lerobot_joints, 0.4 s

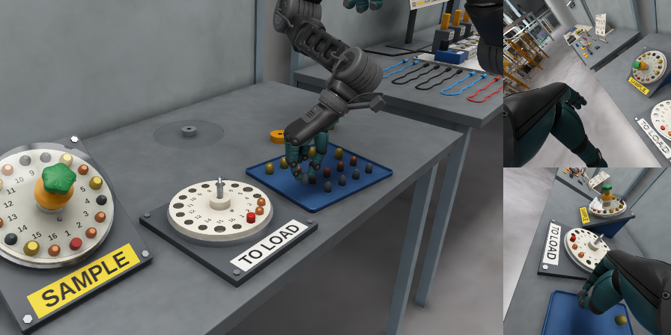R joints 4 23 -58 105 -22 -86 89, 368 -90 68, 0 0 -100, 88 -47 0, 3, tips 15 34 124, 16 60 125, 7 44 68, -10 41 59. L joints 27 -7 -20 122 -11 -115 15, 499 94 436, 0 0 -100, -100 0 0, 96, tips 15 12 123, 21 -106 124, 4 -106 125, -13 -107 122. Torso joints 562. Base. Camera 1038 378 507, -65 -60 -47, -68 73 1
{"right_j1.pos": 4.3, "right_j2.pos": 22.5, "right_j3.pos": -58.0, "right_j4.pos": 104.5, "right_j5.pos": -21.7, "right_j6.pos": -86.1, "right_j7.pos": 88.9, "right_grip.pos": 3, "right_thumb_x.pos": 15.0, "right_thumb_y.pos": 33.7, "right_thumb_z.pos": 124.0, "right_index_x.pos": 16.1, "right_index_y.pos": 59.5, "right_index_z.pos": 125.1, "right_middle_x.pos": 6.7, "right_middle_y.pos": 43.6, "right_middle_z.pos": 67.6, "right_ring_x.pos": -10.3, "right_ring_y.pos": 41.1, "right_ring_z.pos": 59.4, "left_j1.pos": 27.1, "left_j2.pos": -7.0, "left_j3.pos": -20.4, "left_j4.pos": 122.2, "left_j5.pos": -10.9, "left_j6.pos": -114.8, "left_j7.pos": 14.6, "left_grip.pos": 100, "left_thumb_x.pos": 15.1, "left_thumb_y.pos": 12.0, "left_thumb_z.pos": 123.1, "left_index_x.pos": 21.1, "left_index_y.pos": -105.7, "left_index_z.pos": 124.2, "left_middle_x.pos": 4.0, "left_middle_y.pos": -106.2, "left_middle_z.pos": 125.3, "left_ring_x.pos": -12.5, "left_ring_y.pos": -106.9, "left_ring_z.pos": 121.5, "t1.pos": 561.8, "forward.pos": 0.0, "left.pos": 0.0, "turn_left.pos": 0.0}

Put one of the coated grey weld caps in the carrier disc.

{"right_j1.pos": 12.2, "right_j2.pos": 30.7, "right_j3.pos": -56.1, "right_j4.pos": 105.1, "right_j5.pos": -8.3, "right_j6.pos": -72.7, "right_j7.pos": 72.6, "right_grip.pos": 0, "right_thumb_x.pos": 16.0, "right_thumb_y.pos": 44.9, "right_thumb_z.pos": 120.5, "right_index_x.pos": 17.6, "right_index_y.pos": 49.2, "right_index_z.pos": 121.5, "right_middle_x.pos": 6.7, "right_middle_y.pos": 43.6, "right_middle_z.pos": 63.6, "right_ring_x.pos": -10.3, "right_ring_y.pos": 42.2, "right_ring_z.pos": 56.6, "left_j1.pos": 27.1, "left_j2.pos": -7.0, "left_j3.pos": -20.4, "left_j4.pos": 122.2, "left_j5.pos": -10.9, "left_j6.pos": -114.9, "left_j7.pos": 14.6, "left_grip.pos": 100, "left_thumb_x.pos": 15.1, "left_thumb_y.pos": 12.0, "left_thumb_z.pos": 123.1, "left_index_x.pos": 21.1, "left_index_y.pos": -105.7, "left_index_z.pos": 124.2, "left_middle_x.pos": 4.0, "left_middle_y.pos": -106.2, "left_middle_z.pos": 125.3, "left_ring_x.pos": -12.5, "left_ring_y.pos": -106.9, "left_ring_z.pos": 121.5, "t1.pos": 561.2, "forward.pos": 0.0, "left.pos": 0.0, "turn_left.pos": 0.0}
